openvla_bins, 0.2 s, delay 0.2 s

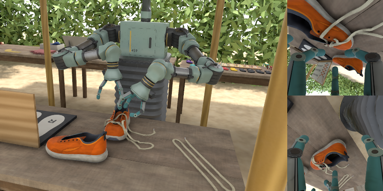R -158 3 1247, 1 97 25, 98 -6 17, 142, tips 0 -82 146, 71 41 146, -71 40 147. L -83 65 1076, -62 75 22, 73 66 -20, 57, tips 0 36 139, 32 -18 142, -32 -19 141. Base. Camera 535, 5 -95 -32

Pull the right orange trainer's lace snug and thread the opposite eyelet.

128 128 128 128 128 128 255 128 128 128 128 128 128 128 128 128 128 128 128 128 128 128 251 128 141 128 139 122 128 118 122 128 128 128 128
